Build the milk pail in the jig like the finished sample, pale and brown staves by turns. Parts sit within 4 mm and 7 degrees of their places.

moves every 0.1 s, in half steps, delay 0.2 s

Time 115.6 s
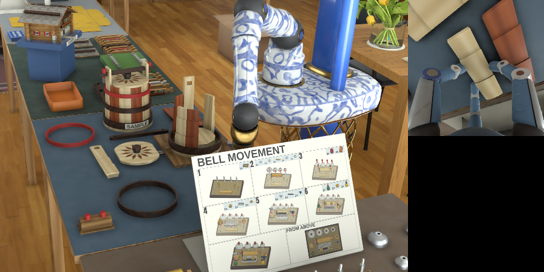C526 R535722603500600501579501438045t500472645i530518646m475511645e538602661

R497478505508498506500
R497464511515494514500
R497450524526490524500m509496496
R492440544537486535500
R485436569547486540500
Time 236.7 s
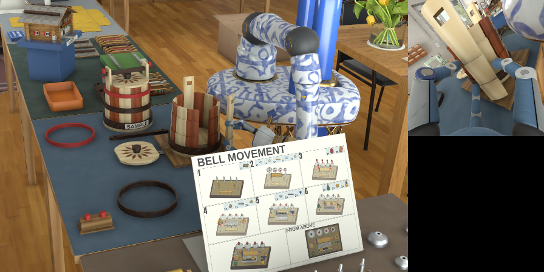C526 R530700665411498546519589541066t500459646i539522647m468519646e577622654

hold
R502500499
R508500498
R514498492496500499500
R523492485487502498500
R527484477469504495500t500506500i495497500m505497500
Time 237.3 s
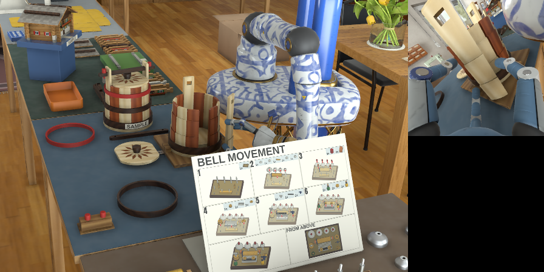C526 R531700664411498546519589541078t500453646i541524647m459524646e577622654

R524474470449508488500t500511500i490494500m510494500
R516464468428512484500t500512500i490494500m510494500
R507458469415520479500t500512500i489494500m510494500
R500454473410528477500t500512500i489494500m510494500
R496452474409536475500t500501500i497498499m502499500
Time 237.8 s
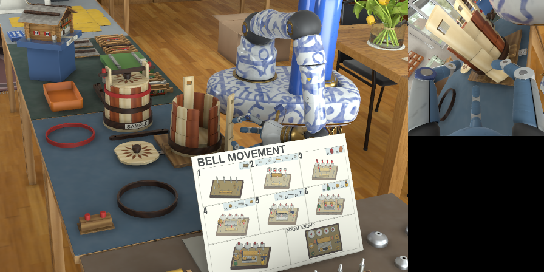C526 R536696658414521547527596507061t500462646i534519647m467519647e576608658

R492452479413544474500t500505499i492496498m507496498
R491452484418552470500t500503500i496498500m503498500
R488454487425560466500
R485456490433564464500t500499501i501500501m499500501
R483458492439570462500t500504499i494496498m506497498
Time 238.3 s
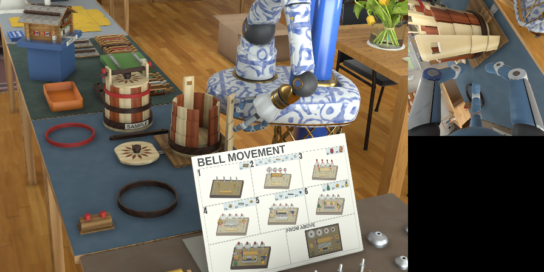C526 R536686652440572534533562428039t500472646i523514646m476514646e563574677

R482458497444574460500t500501500i499500500m502499500
R481458499453580462500t500504499i495497499m504498499
R480460504463586467500t500499501i502501501m499501501
R479462506474592476500
R479462508483596484500
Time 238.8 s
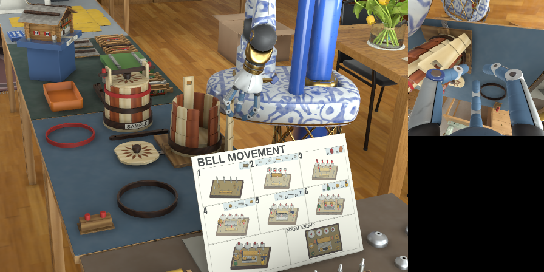C526 R534676650484598512485509402032t500475646i520512646m479512646e549558701

R483462511491598492500
R484466515497600497500
R485470519500602500500
R485474521502604499500
R488478524500604500500
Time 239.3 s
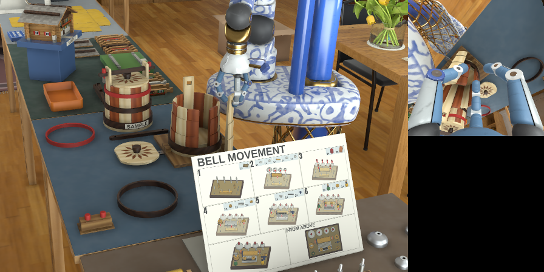C526 R529666651501600501415501448034t500474647i522512647m478513646e548553713

R491484526500604500500
R496490528500602500500
R498494530500604500500
R503500530500604500500
R507506531502604499500
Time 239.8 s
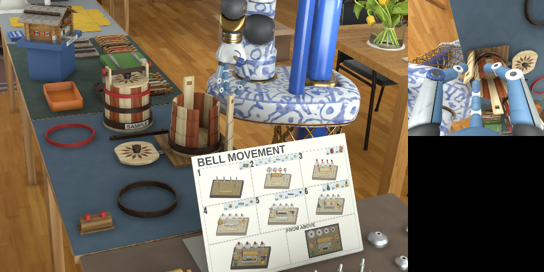C526 R527661658501600500407501538034t500474647i522512647m478513646e549552721

R513510530502598499500
R514514527500590500500
R515514523500572500500
R511512517500550500500
R507506508500528500500
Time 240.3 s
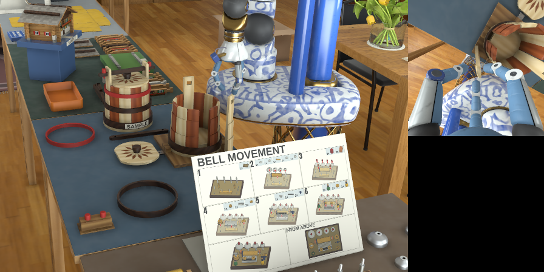C526 R529663665501600500471501596034t500474647i522512647m478513646e550551727

R503502503502512499500
hold
R500500500500500500500
hold
hold
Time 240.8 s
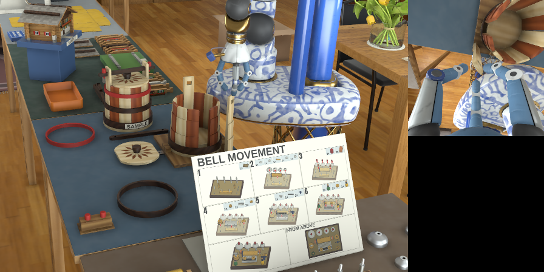C526 R530664668501600500496500600034t500474647i522512647m478513646e551551728

hold
R500508500
R498518501
R498528501
R498532501500502500500
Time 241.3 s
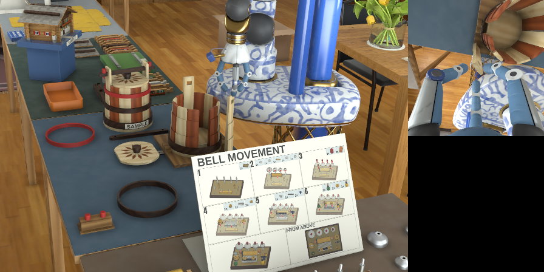C526 R530665668501600500496500600034t500474647i522512647m478513646e551551728

R501526502
R500518500
R500508500
hold
hold
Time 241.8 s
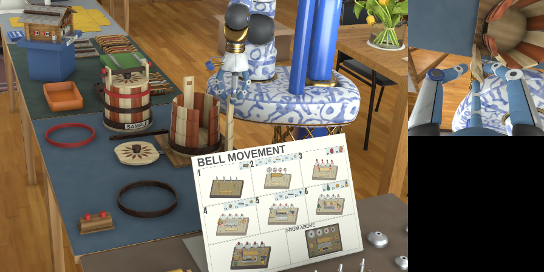C526 R530672668501600500497500600034t500474647i522512647m478513646e549551723

Rt500506500i495497500m504497500
Rt500512500i490494500m509494500
Rt500513500i489494500m510494500
Rt500506500i495497500m509495500
Rt500505500i495497500m505497500
Rt500503499i496498498m502499499
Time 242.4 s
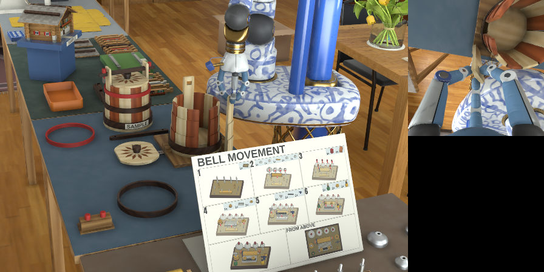C526 R530672668501600500497500600015t500486647i513508647m486508647e549551722

Rt500508497i490494495m506497496
Rt500511494i485492491m511495493
Ri485491491m512495493
Ri485489490
Ri487488491m509500497
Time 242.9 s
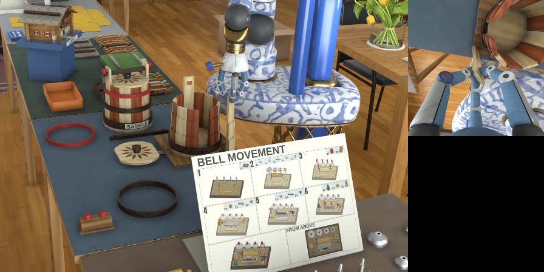C526 R530672668501600500497500600008t500490646i512509647m490503645e549551722

Rm508502497
Ri487487491
R500496500500498500500
R501492498500492500500m508503497
R502488493500478500500
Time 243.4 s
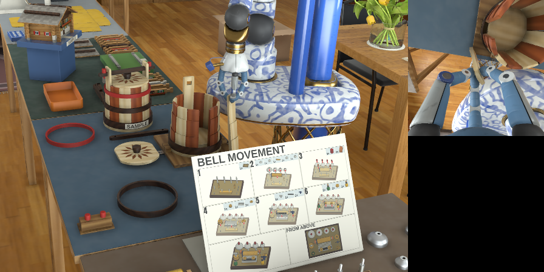C526 R530672668501600500497500600006t500491645i512508647m491502644e549551722

R504484486500458500500i487487490m509505497
R506484479502436499500
R509486472502416499500
R507488469502402499500i485486490m507504498
R505490469502396499500
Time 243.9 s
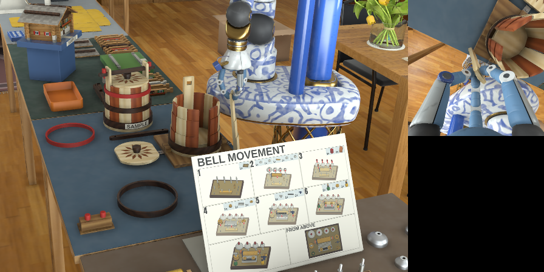C526 R531669665501600501461499592006t500491645i514508647m493504644e550551722

R504490472502396499500
R502490472502394499500
R498490471501394498500
R496490472501394498500t501506497i484486489m506504499
R493490475501396498500
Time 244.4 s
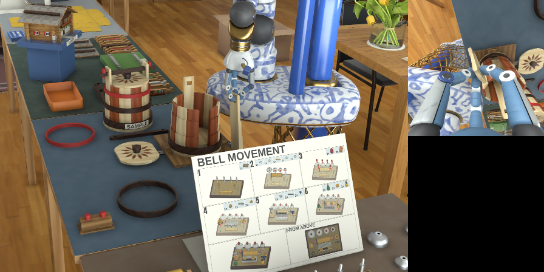C526 R532666657500600503403499523006t500491645i514508647m493504644e549552717

R492490479501396498500
R490490482503394497500
R488490481501394498500t501506497m505504499
R487490483501396498500t501506497m504504499
R484492488503396497500t501506497
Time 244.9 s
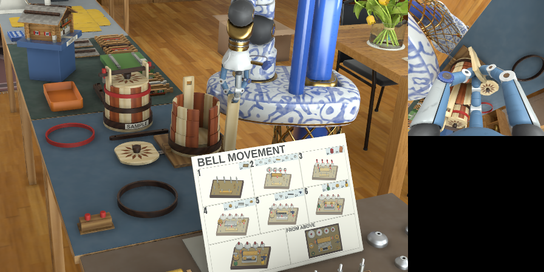C526 R530663651500600505424503435006t500491645i514507647m493504644e546554713

R483492491503394497500t501506497i483487489
R481492493503394497500t501506497
R482492495503394497500t501506497e496502495
R480492497503396497500t501506497
R482494501503396497500t501506497i483487488
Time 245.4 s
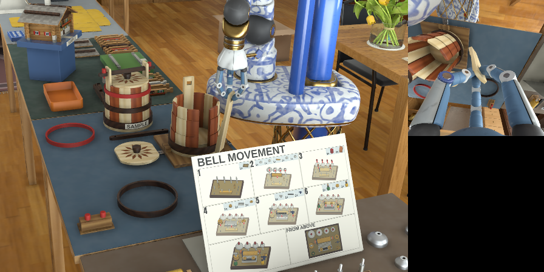C526 R526661648499600506508506401007t500491645i514508647m493505644e543554711

R478494504503394497500t501506497
R477494507505394494500t501506497
R478496511505396494500t501506497
R477496515505396494500t501506497
R478496519503394495500t501506497
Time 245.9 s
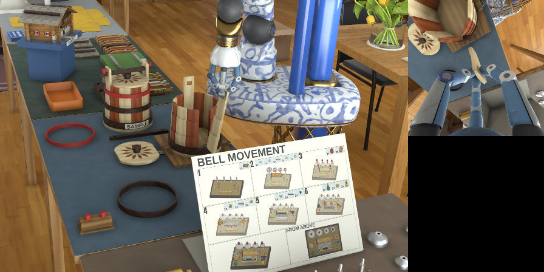C526 R520660649498600507586505449007t500491645i514508647m493505644e541555711

R478498523505394494500t501506497
R478500525505394494500t501506497
R479500527505400494500t501506497
R481498528503408495500t501506497
R487500525503426495500t501506497
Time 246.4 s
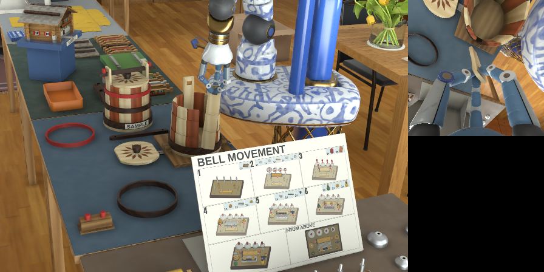C526 R515660654497600507592500539007t500491645i514508647m493505644e539554715

R491500517503448497500t501506497
R495500510502472499500t501506497
R497500505500488500500t501506497
Rt501506497
R500498500t501506497
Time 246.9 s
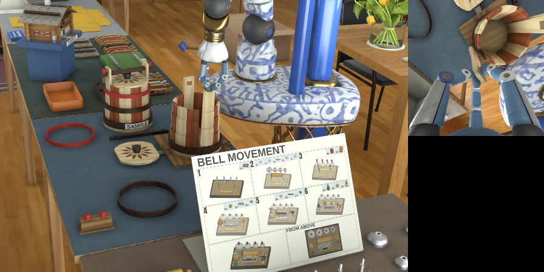C526 R512660659497600507562496578007t500491645i514508647m492505644e540553718

Rt501506497
Rt501506497
Rt501506497
Rt501506497
Rt501506497
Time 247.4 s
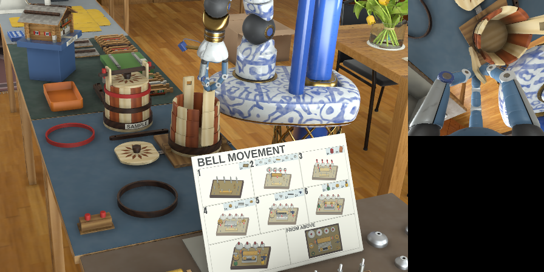C526 R512660659497600507562496579007t500491645i514508647m492505644e540553718

R499502502502502499500t501506497
R496504507504504499500t501506497
R491506513506508498500t501506497
R489510520506510500500t501506497
R491512519t501506497
R494512514502504499500t501506497
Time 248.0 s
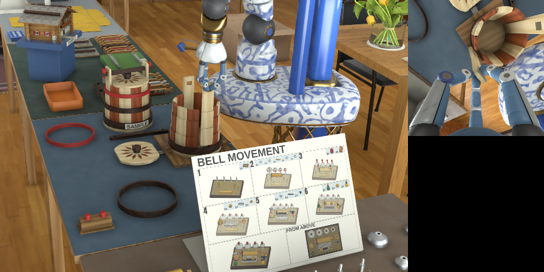C526 R511661661498599510565494576007t500491645i514508647m492505644e539553717

R496514507t501506497
R499518502t501506497i482488489
R501522502t501506497
R500528500t501506497
R500526500t501506497i483487488
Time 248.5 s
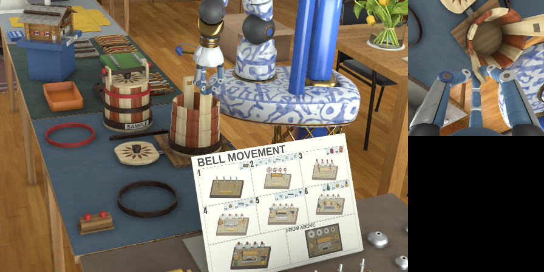C526 R510665663499599512567492574007t500491645i514508647m492505644e537554716

R500520500t501506497
R501510502t501506497
R500504500t501506497
R500502500t501506497
Rt501506497
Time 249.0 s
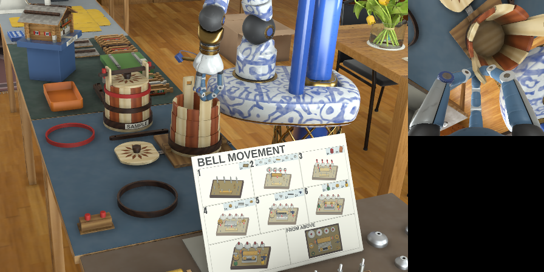C526 R509670663498599512567492574006t500491645i514508647m492505644e535555714

Rt501506497
R500500500t501506497
Rt501506497
Rt501506497
Rt501506497
Rt501506497
Rt501506497
Rt501506497
Rt501506497
Rt501504498i488491493m503502499
Rt500501499i496497498m501501500
Rt500499500i501500500m499500500
Rt500498500i501500500m499501500
R500500500t500498500i501501500m498502500
Rt500497500i501501499m497502500
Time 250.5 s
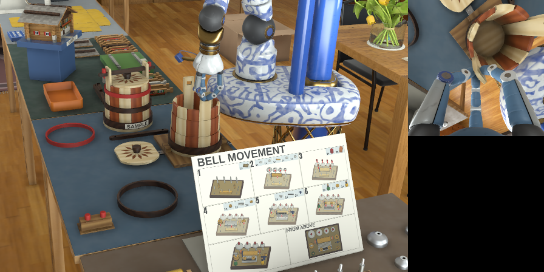C526 R510670663498599512567492574009t500490645i515509647m492504644e535555714

Rt500492500i504503499m494504501
Rt500491501i505503499m492505502
Rt500492501i503502500m493504502
Ri501500500
R500498500i499499500m497502501
R500490500
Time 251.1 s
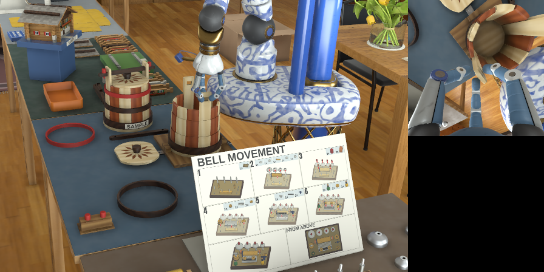C526 R510670663498599512567492574025t500480646i520512646m484509646e534555714

R497482497
R491470484500504500500
R479466464501512502500t500496500i503502500m496502500
R463480438497530503500t500490500i508505500m491505500
R450504415495548504500t500485500i513507500m487507500
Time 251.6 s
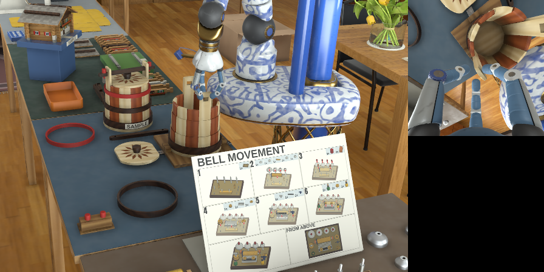C526 R509666662499599511568493573027t500478646i519511646m482511646e535555715

R439534399493568506500t500483500i515509500m485509500
R435556392492582507500t500487500i512507500m488507500
R435570392492586507500
R435578394492584507500
R436584396492582507500
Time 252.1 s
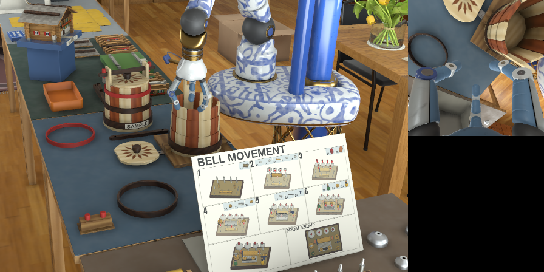C526 R496670640499600509594497535063t500460646i534520647m466520647e523564699

R437586400491580505500e473602410
R440592403490576503500
R444594408490570503500
R449596421493554504500
R460590437495536504500
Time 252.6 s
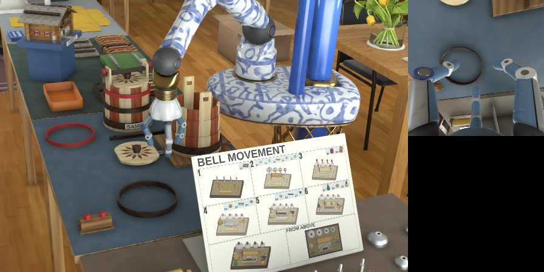C526 R480691614501600504593501464070t500457646i537521646m463522646e513591675

R475570457496518501500
R486546475
R493522490
hold
R499500498
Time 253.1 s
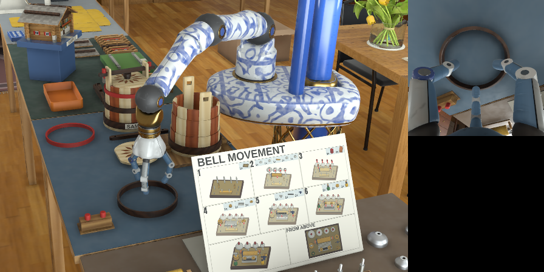C526 R471711600501600502579501438070t500457646i537522646m463522646e509619664

hold
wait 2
Rt500499500i501500500m499500500
Rt500488502i511506502m489506502
Rt500465499i531518499m469518499
Rt500446488i548528489m452528489
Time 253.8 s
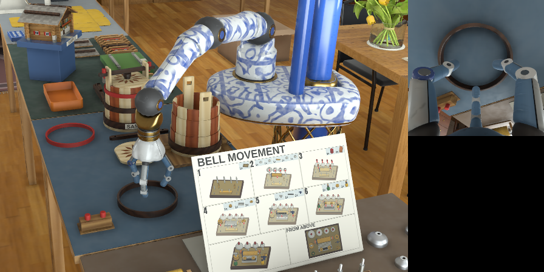C526 R471712599500600501579500439070t500457646i537522646m463522646e509620664

Rt500449481i547527481m453527481
Rt500467482i532519481m468519481
Rt500484489
hold
Rt500494494m498501498
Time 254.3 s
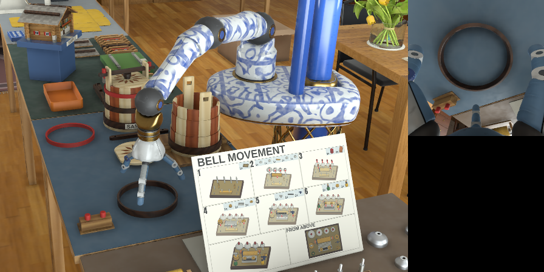C526 R471712599500600501579500439142t500400635i589552634m410552634e509620664

Rt500499497
Rt500500499
R500500500t500503502i497498503m503498503
R498506501t500505505i495497504m505497504
R498516501t500505505
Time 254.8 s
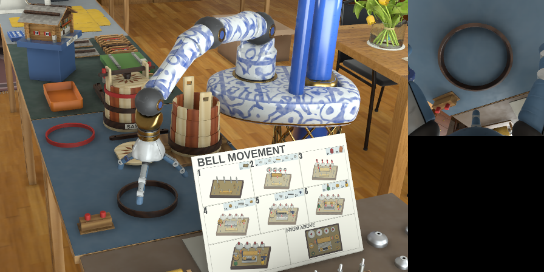C526 R471712599500600501579500439142t500392627i594555630m405555629e509620664

R498526499500502500500t500505504i496497502m504498502
R498534499t500504503i497498502m504498502
R498534501t500505503m503498502
R501530502498500501500t500501501
R500522500t500502502i496498503m504498503
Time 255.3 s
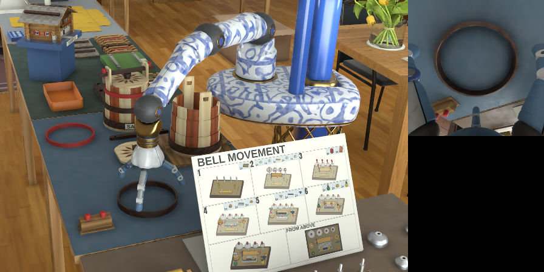C526 R470718599500600501578500438142t500399633i588551634m412551634e509625663

R500514500t500499500i499500500m500500499
Ri500500499m499500499
Rt500499499m498501499
Rt500505503i496498503m503498503
Rt500510507i491495508m508495507
Rt500511508i491494508m510495508
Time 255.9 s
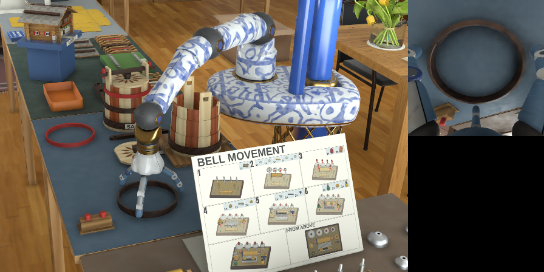C526 R470722599500600500578500438142t500400635i586550635m413550634e508628663

Rt500504503i496498503m505497504
Rt500499500i499499501m502499502
Rt500503500i494496503m505497502
Rt500508503i488492506m511494505
Rt500511504i484490507m515491506
hold
Ri485492507
hold
